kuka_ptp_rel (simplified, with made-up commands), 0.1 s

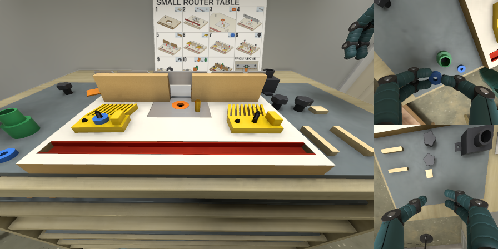R joints 81 88 -55 105 -83 90 -138, 470 -366 139, 0 0 -100, 100 -9 0, 34, tips 0 -26 145, 12 25 146, -12 25 147. L joints 70 100 -55 127 -85 78 -77, 374 351 93, 0 0 -100, -56 -83 0, 15, tips 0 17 129, 12 -15 131, -12 -15 131. Torso joints 431. Base. Head 0 38. Camera 189 0 179, 79 0 -62, 0 -100 0

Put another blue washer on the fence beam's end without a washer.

R: PTP_REL {A1 -0.22, A2 -0.15, A3 -0.15, A4 -0.09, A5 -0.11, A6 -0.16, A7 -0.05}
R: GRIP(33.8)
L: PTP_REL {A1 3.11, A2 -4.97, A3 -0.46, A4 -0.47, A5 -0.66, A6 3.22, A7 5.85}
L: GRIP(0.2)
SET_torso({t1 1.1})
